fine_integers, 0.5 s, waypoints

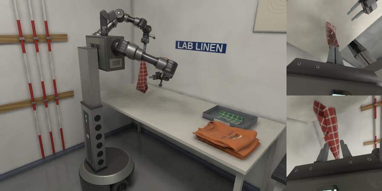R 492 -117 276, 0 97 -23, -100 0 0, 37. L 521 37 522, -12 1 -99, -84 -53 10, 1. Base. Camera -796 -1552 736, 60 73 -32, 77 -63 1
49159,-11701,27645,-13715,13791,10947,3681,52139,3702,52245,26979,-14890,-1713,132,0,0,0

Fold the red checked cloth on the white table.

49493,-10478,28849,-13971,13491,11202,3980,52061,3661,52213,24167,-19400,-1858,0,1,0,4
